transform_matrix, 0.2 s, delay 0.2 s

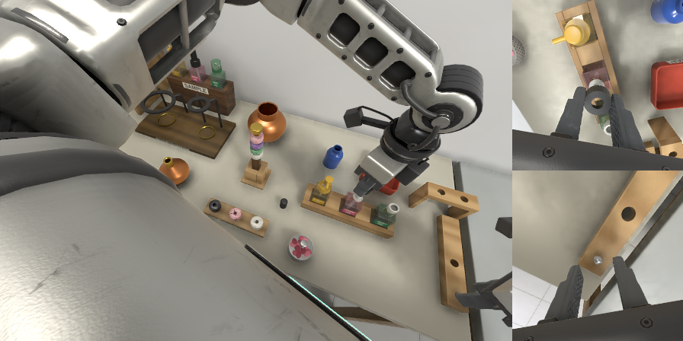R 349 -265 60, 0 0 -100, 86 -51 0, 35. L 393 -12 132, 1 0 -100, 96 -28 0, 27. Base. Head 37 57. Camera 96 42 503, 43 33 -84, 60 -80 0
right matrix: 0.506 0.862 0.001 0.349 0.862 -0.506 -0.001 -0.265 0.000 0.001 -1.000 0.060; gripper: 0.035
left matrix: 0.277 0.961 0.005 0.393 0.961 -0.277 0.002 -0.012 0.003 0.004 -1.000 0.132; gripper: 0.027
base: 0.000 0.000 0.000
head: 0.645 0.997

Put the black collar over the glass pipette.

right matrix: 0.506 0.862 -0.001 0.349 0.862 -0.506 0.000 -0.265 0.000 -0.001 -1.000 0.060
left matrix: 0.273 0.962 0.005 0.392 0.962 -0.273 0.003 -0.015 0.004 0.004 -1.000 0.131; gripper: 0.023
